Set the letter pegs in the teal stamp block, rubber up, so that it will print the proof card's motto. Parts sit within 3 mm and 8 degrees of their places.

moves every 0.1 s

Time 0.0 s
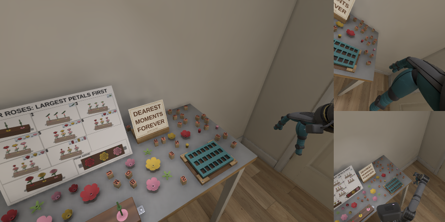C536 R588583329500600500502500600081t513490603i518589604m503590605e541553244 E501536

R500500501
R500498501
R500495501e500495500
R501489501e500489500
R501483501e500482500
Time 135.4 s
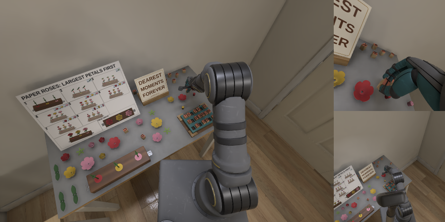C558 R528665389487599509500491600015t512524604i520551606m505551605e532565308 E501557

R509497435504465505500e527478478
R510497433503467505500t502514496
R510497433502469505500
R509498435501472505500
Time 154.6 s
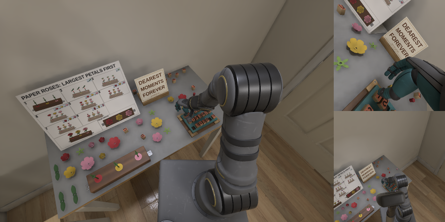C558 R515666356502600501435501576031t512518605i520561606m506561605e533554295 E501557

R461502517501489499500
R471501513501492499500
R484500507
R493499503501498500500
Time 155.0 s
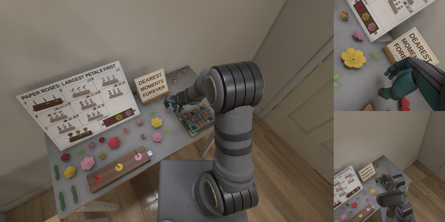C558 R504667361503600501426501568031t512518605i520561606m506561605e530557299 E501557

hold
hold
hold
hold
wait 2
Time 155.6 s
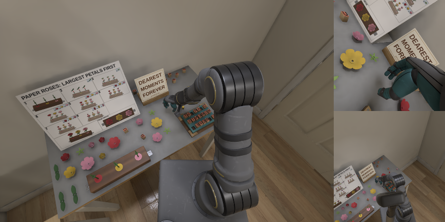C558 R503667361503600502426500567031t512518605i520561606m506561605e530557299 E501557

R501500501
hold
hold
R501499500
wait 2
B500499501
B502494503
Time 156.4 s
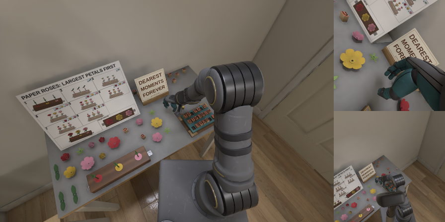C558 R503667361503600502426501567031t512518605i520561606m506561605e530557299 E501557

B504488505
B507481508
B509474512
B511468515
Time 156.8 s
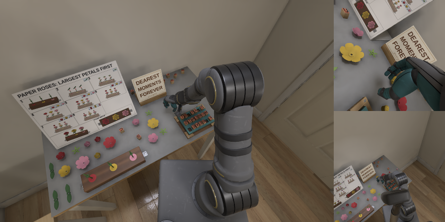C558 R504667361503600502426501568031t512518605i520561606m506561605e529557299 E501557

B513462518
B516457521
R501500501 B518451523
B520446525
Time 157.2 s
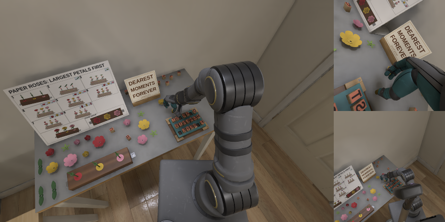C558 R504667361503600502426501568031t512518605i520561606m506561605e528557298 E501557

B521442527
B522439529
B524435531
B525432532
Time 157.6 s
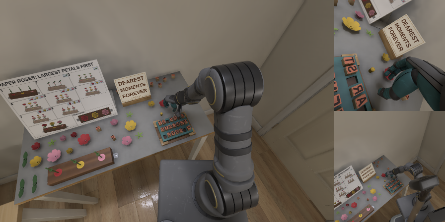C558 R503667361503600502426501567031t512518605i520561606m506561605e527557298 E501557

B526430533
B526429533
B527428534
B527428534
